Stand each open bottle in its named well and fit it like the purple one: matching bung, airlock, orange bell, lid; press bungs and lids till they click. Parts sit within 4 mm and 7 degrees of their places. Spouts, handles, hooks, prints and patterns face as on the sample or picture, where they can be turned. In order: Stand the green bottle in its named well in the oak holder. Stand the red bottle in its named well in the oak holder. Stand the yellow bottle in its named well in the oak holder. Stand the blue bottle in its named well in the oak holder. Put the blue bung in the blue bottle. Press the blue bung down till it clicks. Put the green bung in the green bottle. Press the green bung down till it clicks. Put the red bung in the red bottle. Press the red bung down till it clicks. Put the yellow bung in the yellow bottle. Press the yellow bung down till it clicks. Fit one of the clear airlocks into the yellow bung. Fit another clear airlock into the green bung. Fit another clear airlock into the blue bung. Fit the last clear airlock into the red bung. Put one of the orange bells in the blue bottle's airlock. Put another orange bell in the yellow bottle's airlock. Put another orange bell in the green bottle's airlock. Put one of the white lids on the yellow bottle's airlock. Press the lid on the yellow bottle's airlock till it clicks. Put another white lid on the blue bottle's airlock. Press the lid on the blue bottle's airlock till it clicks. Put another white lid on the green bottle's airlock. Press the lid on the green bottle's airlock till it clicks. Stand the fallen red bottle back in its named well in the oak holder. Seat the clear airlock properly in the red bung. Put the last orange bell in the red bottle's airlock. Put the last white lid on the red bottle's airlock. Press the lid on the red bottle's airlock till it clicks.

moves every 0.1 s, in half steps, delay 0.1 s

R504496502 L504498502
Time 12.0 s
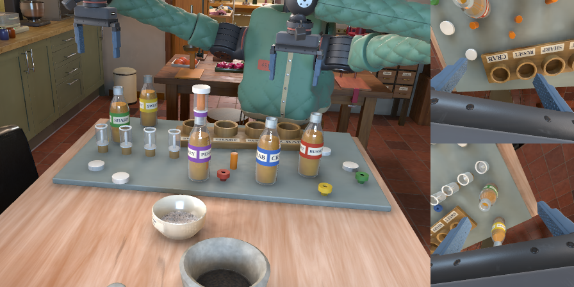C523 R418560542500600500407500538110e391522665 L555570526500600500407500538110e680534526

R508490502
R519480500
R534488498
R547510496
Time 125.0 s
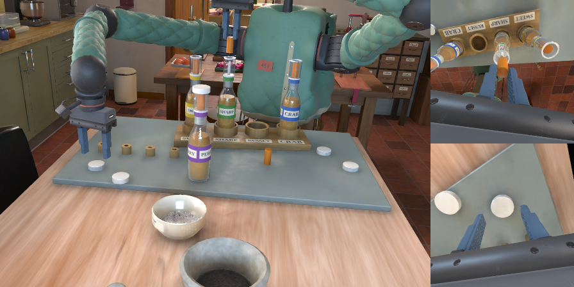C523 R424617494500600500407500538058e403545619 L512546553500600500407500538019e631514522

hold
hold
hold
hold
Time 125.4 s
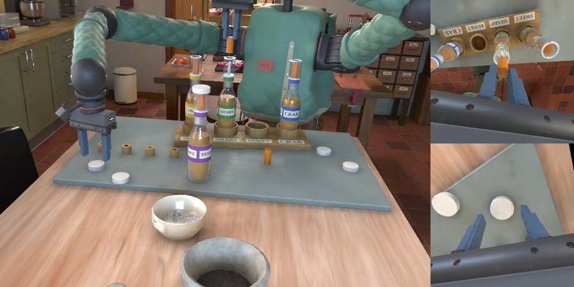C523 R424618494500600500407500538058e403546619 L512546553500600500407500538019e631514522

hold
R506494501 L506498501
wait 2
L503496501
R501500502 L503498501
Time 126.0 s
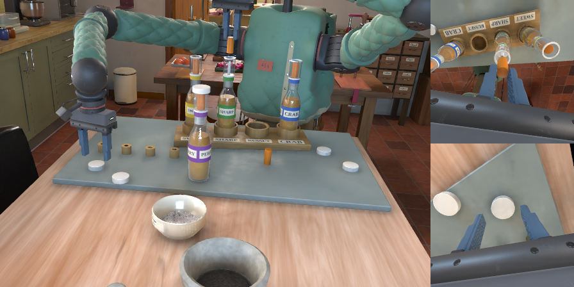C523 R424617494500600500407500538058e403546619 L512546553500600500407500538019e632514522

R501510502 L504510502
R501520502 L504522502
R503524501 L504530502
R503524501 L506532501
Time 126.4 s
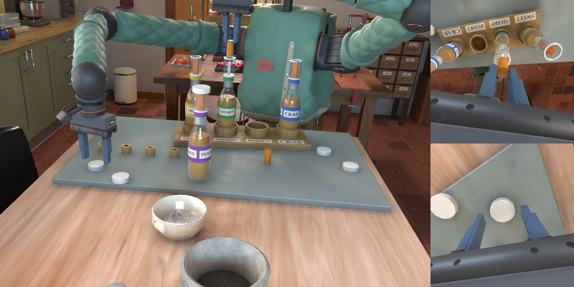C523 R424621494500600500407500538058e403547619 L512549553500600500407500538019e632516521

R504518502e510512482 L506530501
R502510503500500500478e510510482 L504528502
L502526503
R501498502 L504522502
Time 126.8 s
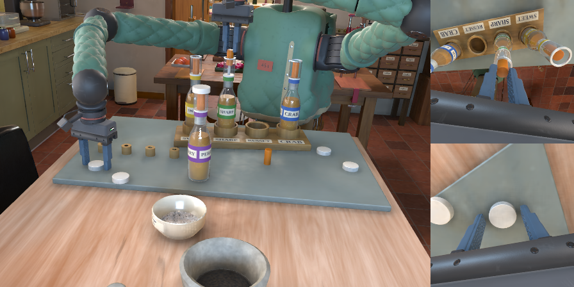C523 R424624494500600500407500538058e403548618 L512556553500600500407500538019e632519520

R503498501 L503514501
L503508501500500500513
hold
R504498502500500500494
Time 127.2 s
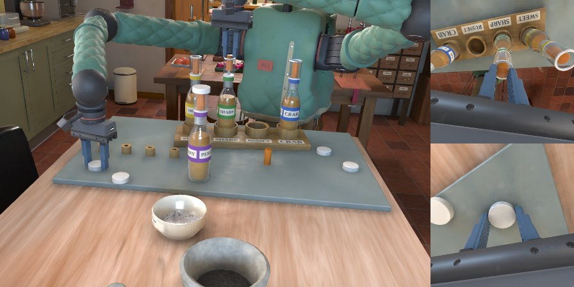C523 R424624494500600500407500538042e403548618 L512559553500600500407500538019e632521519

hold
R504494502 L504494500
R505472504 L510476496500494500500e506496501
R509446506 L520460490500488500500e516486507
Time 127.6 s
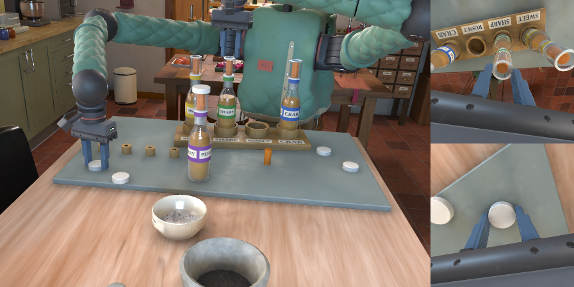C523 R424624494500600500407500538042e403548618 L512559552500600500407500538032e632521519

R521422518 L537458480498478501500
R531414530 L550474471498468501527
R543408539 L558494464500462500500
R549408545e501462516 L558510464500462500500
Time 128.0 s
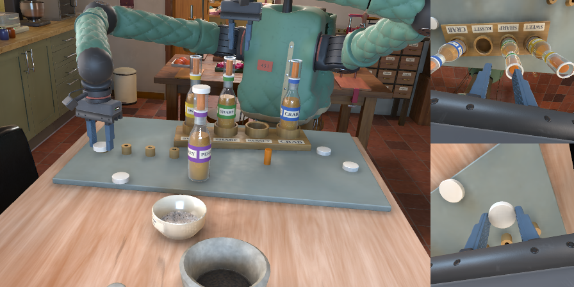C523 R428609498500600500407500538042e402542622 L519553547500600499402500520046e639517521

R554414549 L557524467500462500500
R556416552 L558530469500462500500e558520502
R560416555 L559536473500462500500e559522503
R564416557 L560540475500460500500e559526504
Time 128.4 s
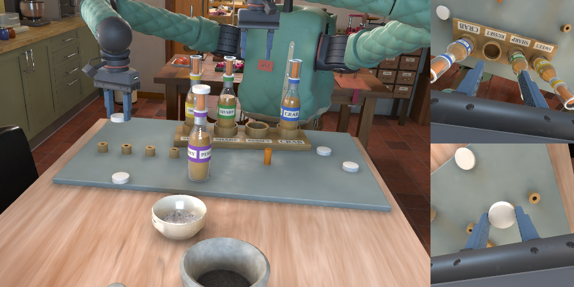C523 R439592508500600500407500538042e401533629 L531558540500600500400500493059e653520522

R565420559 L562544478500460500500e559532503
R565422559 L562546478500462500500e560530505
R566424560 L563550480500462500500
R567426562 L562552483500462500500
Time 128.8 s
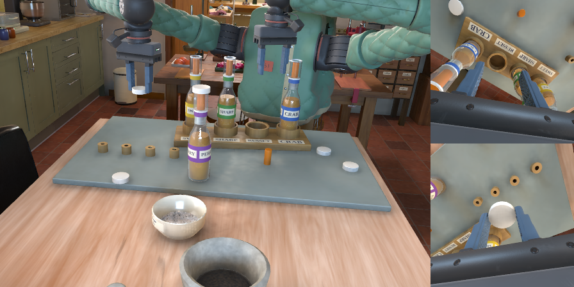C523 R452576520500600499407500538042e400525636 L543568535500600500406500466059e666524524

R568428564e509468511 L563554487500462500500
R571428564e511464510 L564556489500460500500
R571432564e512466509 L563556491500462500500
R572436566e511470507 L564560493500462500500
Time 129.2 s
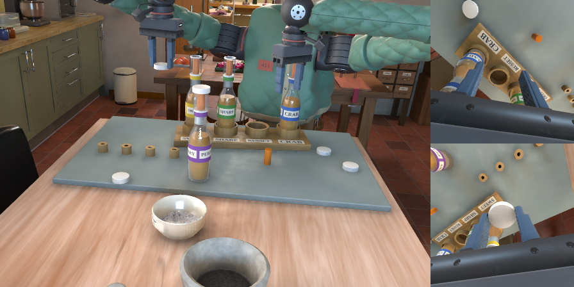C523 R466562532500600500407500538042e401518641 L556580532500600500419500441059e680530527

R570444567e511472507 L563562496500462500500
R571450569e512472504 L566564497500460500500
R567470562e510480501 L566566499500460500500
R556488552 L565566502499462498500
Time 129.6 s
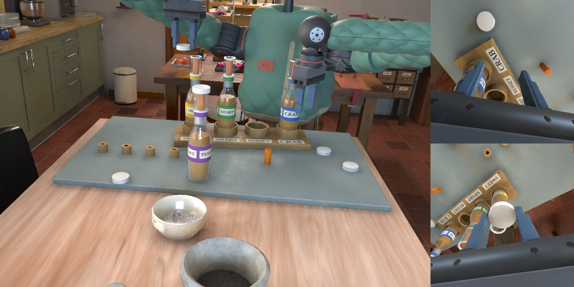C523 R480552546500600500407500538042e403511645 L569593531500600500438500422059e693538531

R537510536 L564570505499462498500
R521518522 L563572506500464500500e556540529
R506514510 L554568507500468500500
R501504506 L541560510500474500500
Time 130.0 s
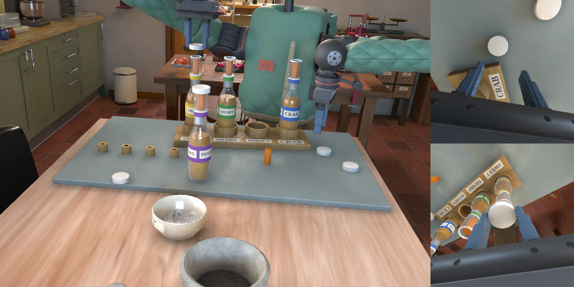C523 R487554552500600500407500538042e403509646 L582608531500600500460500408059e706546538

L526546507500484500500
L515532505499492498500
L507516503
L501506502500498500500
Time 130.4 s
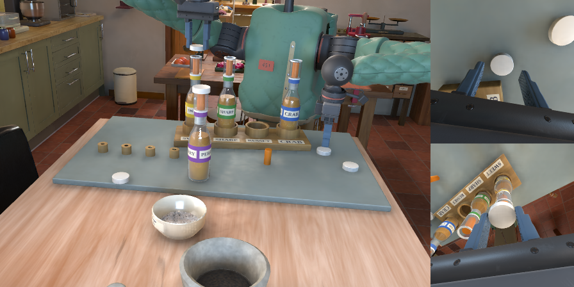C523 R488554552500600500407500538042e403510646 L587617532500600500470500405059e712552541

hold
hold
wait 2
R496498505 L496496505
R494500506 L493496504
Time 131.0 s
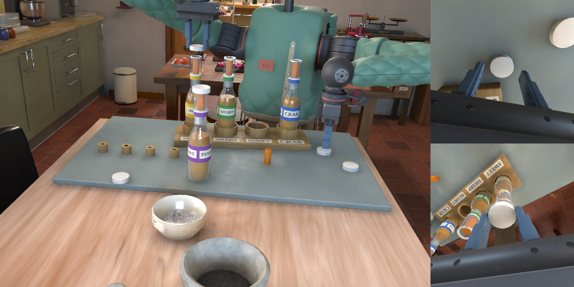C523 R488554552500600500407500538042e403510646 L587618532500600500471500404059e713552541

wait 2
L499496503
hold
R499500503
R499510503
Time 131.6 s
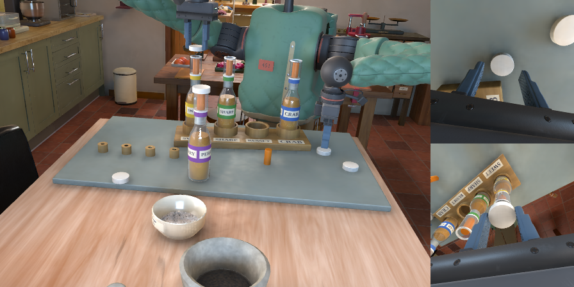C523 R487554552500600500407500538042e402510646 L587618532500600500471500404059e712552541

R498520504
R497524502
R499522503
R499516503
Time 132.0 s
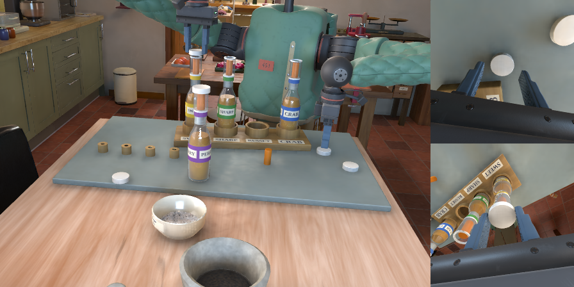C523 R487558552500600500407500538042e402512646 L586617532500600500471500404059e712552541

R500510504498500501510e502502492
R499504503498500501508
hold
hold
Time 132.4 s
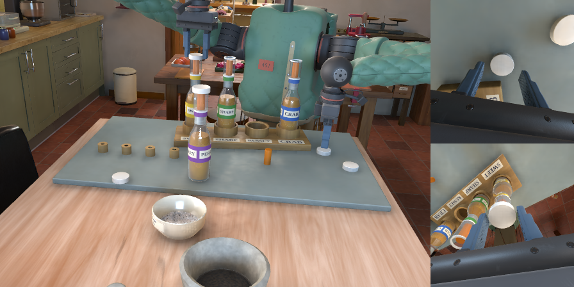C523 R487561552500600500407500538052e402512646 L586617532500600500471500404059e712552541

R498492504
R498480504
R499470506
R500476504
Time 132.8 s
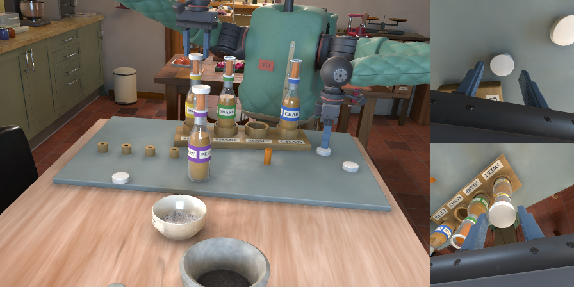C523 R487560552500600499407500538050e402512646 L586618532500600500471500404059e712552541

R500486504
hold
hold
R498500504500500500460
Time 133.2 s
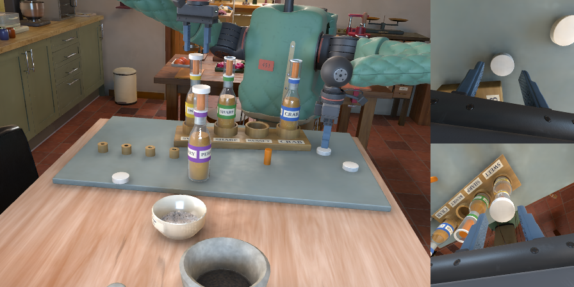C523 R487556552500600499407500538050e402511646 L587617532500600500471500404059e712552541

R498498504500500500460
R499498503500500500460
R499496503500500500469
R499498503
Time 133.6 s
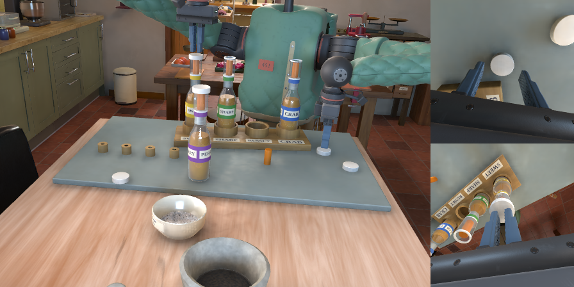C523 R487557552500600500407500538009e402511646 L586617532500600500471500404059e712552541

hold
hold
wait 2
R499508503
R499522503
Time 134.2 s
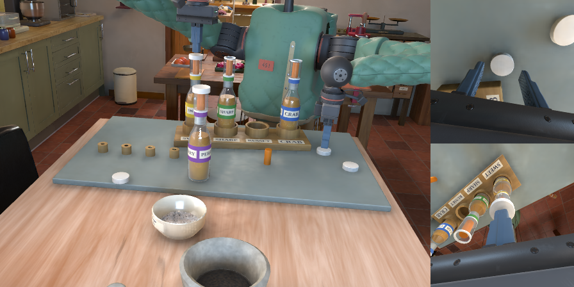C523 R487557552500600500407500538000e402511646 L586618532500600500471500404059e712552541

R498530504e498512489
R498530504
R498536504
R497542502
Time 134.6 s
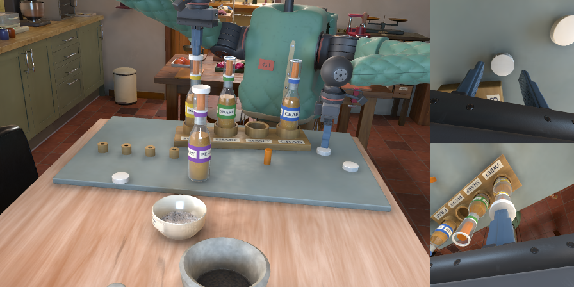C523 R487559552500600499407500538000e402511646 L587617533500600500471500404059e712552541

R496544500
hold
hold
hold
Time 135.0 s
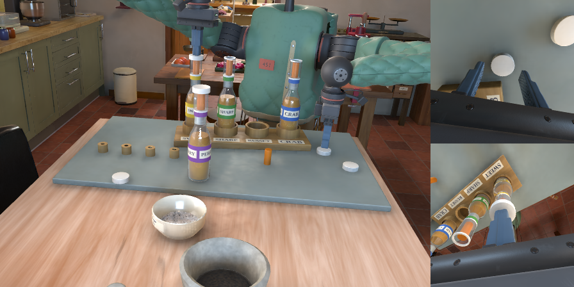C523 R487559552500600498407500538000e401512645 L587618533500600500471500404059e711552540

R497518502 L499508503
R496492500 L499518503
R492470491e509490492 L500524504
R486456481e513484490 L501520506
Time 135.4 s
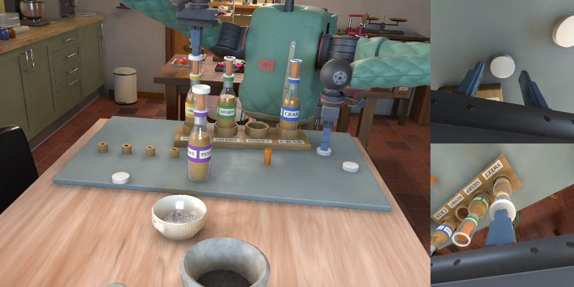C523 R487559552500600500407500538000e402512645 L586620532500600501471501404059e711553540

R473466460e512492478 L503514508
R461492437500500500540e511510460 L501510506498500501478
R449526418500500500540e509524450
R445548412500500500540e508532445
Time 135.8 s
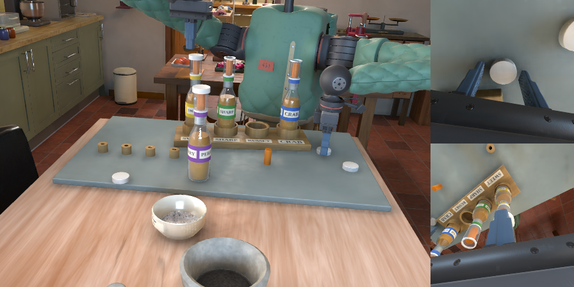C523 R482553543500600500407500538000e404510642 L587624533500600500471500404059e712555540

R443560413498500501540e507538446
R448564417498500501534e508540445
R449568419e510542444 L500500504499500498494
R450568420e514542439 L500494504
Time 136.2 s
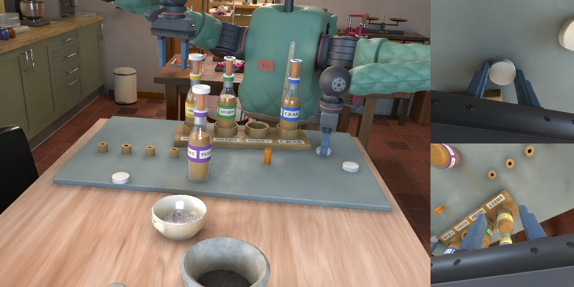C523 R471565525500600500407500538059e405517633 L587624533500600500471500404042e712555540

R451570422e515544441 L499470503
R450572420e517548437 L498440504
R451574422e521548435 L496410505500502500500
R452574424e524548436 L494392509500504500500
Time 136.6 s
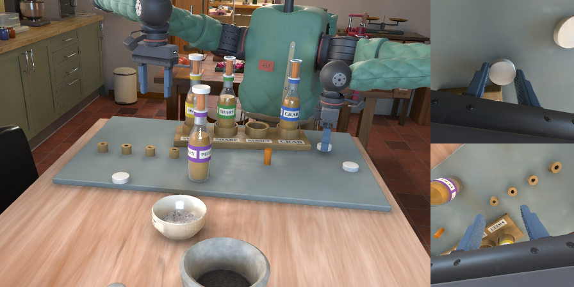C523 R461580508500600501407500538059e407524623 L587619533500600500471500404042e712553541

R452576424e527552434 L490382511500506500500e486454500
R453578425e529554433 L485382514500508500500e481452496
R456580429e530556434 L480386517500510500500e474452493
R459582434e533558435 L478386521500512500500e468450490
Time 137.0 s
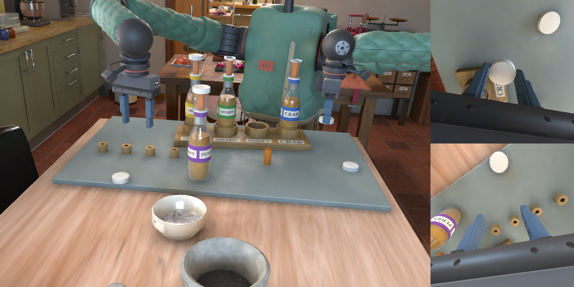C523 R451595492500600501407500538059e411533613 L585597534500600499467499406042e711544542

R465580444 L474386526500516500500e462450488
R473568460 L469390529502518499500e457450484
R484556477 L463392535502522499500e449448482
R492538491 L458396538500524500500e443448481
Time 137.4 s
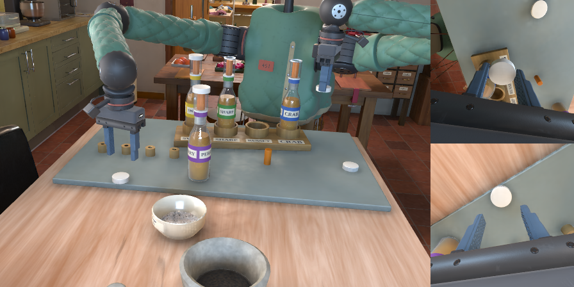C523 R444612480500600501407500538059e415542604 L580574538500600500457500410042e705533541

R497520499 L452406544500528500500e438450480
L447420547500532500500e434452477
L444444549500534500500
L447470547500532500500
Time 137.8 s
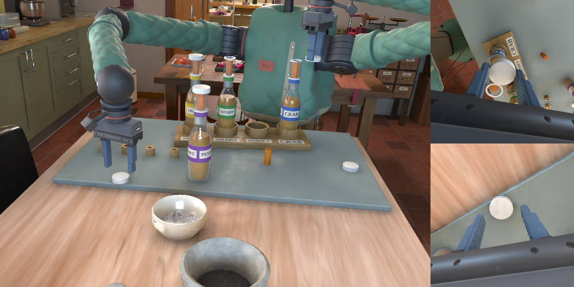C523 R443617478500600500407500538059e416545602 L571555546500600500440500420042e694521538

L460500534500522500500
L474514523500514500500
L490514511
hold
